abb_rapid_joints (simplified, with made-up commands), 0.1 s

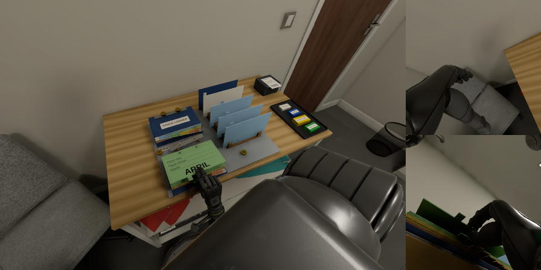R joints -19 10 -21 71 26 93 -25, 297 -221 71, 96 -23 18, -18 2 98, 0, tips 15 43 124, 23 55 126, 6 55 126, -10 43 55, -22 42 51. L joints 86 34 -50 97 58 -106 47, 524 174 441, 0 0 -100, -100 0 0, 96, tips 15 12 123, 21 -106 124, 4 -106 125, -13 -107 122, -28 -104 102. Torso joints 375. Base. Head -38 50. Camera 52 -47 662, 50 -40 -77, -62 -79 0
T_ROB_R: MoveAbsJ [-19.0,9.8,-20.7,71.2,25.7,92.9,-24.8], v10, fine, tool0;
T_ROB_R: g_MoveTo 0.0;
T_ROB_R: Set_thumb [14.7,42.6,123.8];
T_ROB_R: Set_index [22.9,55.1,125.5];
T_ROB_R: Set_middle [6.4,55.3,125.7];
T_ROB_R: Set_ring [-10.4,43.4,55.5];
T_ROB_R: Set_little [-22.1,42.1,50.7];
T_ROB_L: MoveAbsJ [86.4,33.6,-50.1,97.0,57.6,-105.9,46.9], v10, fine, tool0;
T_ROB_L: g_MoveTo 96.0;
T_ROB_L: Set_thumb [15.1,12.0,123.1];
T_ROB_L: Set_index [21.1,-105.7,124.2];
T_ROB_L: Set_middle [4.0,-106.2,125.3];
T_ROB_L: Set_ring [-12.5,-106.9,121.5];
T_ROB_L: Set_little [-28.1,-104.4,102.2];
Set_torso [374.7];
Set_base [0.0,0.0,0.0];
Set_head [-38.1,50.0];

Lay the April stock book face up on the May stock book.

T_ROB_R: MoveAbsJ [-22.0,11.1,-21.8,76.5,28.8,86.9,-27.2], v300, fine, tool0;
T_ROB_R: Set_thumb [17.0,60.5,116.6];
T_ROB_R: Set_index [20.8,43.5,120.7];
T_ROB_R: Set_middle [5.6,45.9,120.7];
T_ROB_R: Set_ring [-10.2,42.8,55.6];
T_ROB_R: Set_little [-21.5,41.6,51.1];
Set_base [0.0,-0.2,0.0];
